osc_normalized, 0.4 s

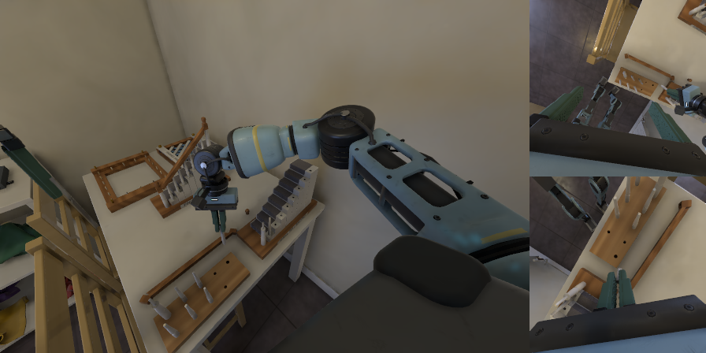R 519 -85 167, -24 13 -96, 47 88 0, 6. L 440 175 451, 0 0 -100, 47 -88 0, 110. Base. Head -29 38. Camera 173 -42 609, 69 -39 -62, -49 -87 0

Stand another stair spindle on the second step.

[0.135, -0.506, 0.130, -0.004, 0.005, 0.000, 1.00, 0.000, 0.000, 0.000, 0.000, 0.000, 0.000, -1.00, 0.000, 0.000, 0.000, 0.000, 0.000]
